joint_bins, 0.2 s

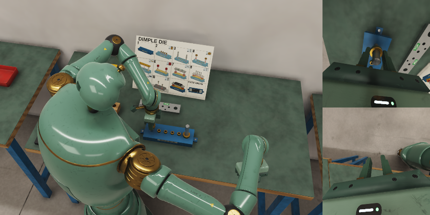R joints 71 77 -68 105 127 -138 23, 374 -492 194, -20 -28 -94, -82 57 0, 27. L joints 98 16 -118 114 103 -76 67, 343 50 83, -1 1 -100, 80 60 0, 34. Torso joints 391. Base. Camera -219 -616 1352, 42 44 -79, 73 -68 0

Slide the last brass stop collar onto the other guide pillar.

128 128 128 128 128 128 128 62 117 125 124 120 117 132 127 0 128 128 128 128
